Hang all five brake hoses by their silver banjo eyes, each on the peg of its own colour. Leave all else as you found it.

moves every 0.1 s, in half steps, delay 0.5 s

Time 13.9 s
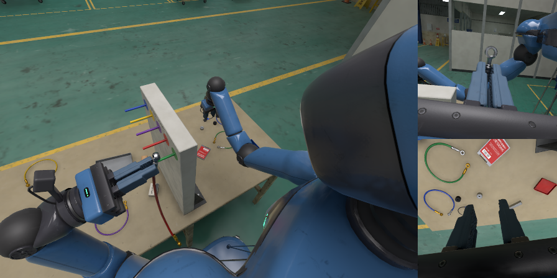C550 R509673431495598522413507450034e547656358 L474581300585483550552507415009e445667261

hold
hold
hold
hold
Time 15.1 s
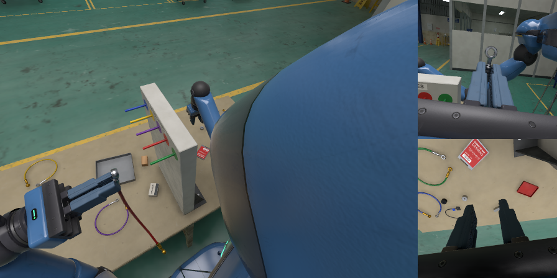C550 R496673423495598521413507450034e536656352 L462581293585484550552508415009e435667255

R498512499e500514500 L499512497e500514500
R500526500e499528502 L498526499e497526501
R500538500e500538500 L500538500e497538501
R500548500e501544498 L501546503e505546498
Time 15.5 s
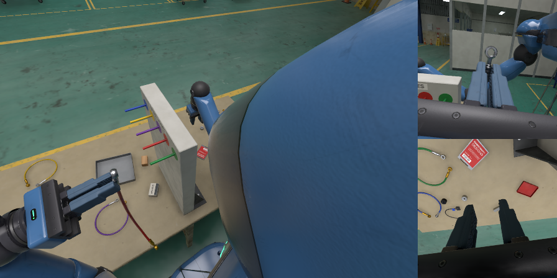C550 R497673423495598521413506450034e536656352 L462581293585484550552507415009e435667255

R500550500e501546496 L502548501e508546496
R500546500e501542498 L501546498e505544498
R501542498e500542500 L501542498e503542499
R501540498e500542500 L500540500e500540500
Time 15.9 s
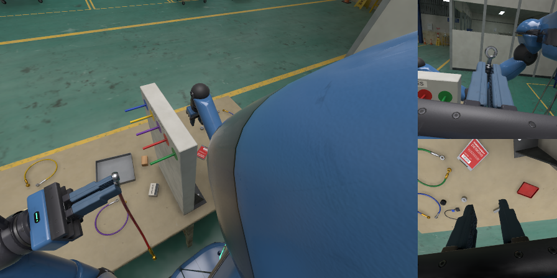C550 R496677423495598521413506450034e536661352 L462586293585484550552508415009e435673255

R500538500e500540500 L500538500e499540502
R500538500e500540500 L500538500e498540499
R502538501e500540500 L500538500e497538501
R502540501e500540500 L501538498e500540500
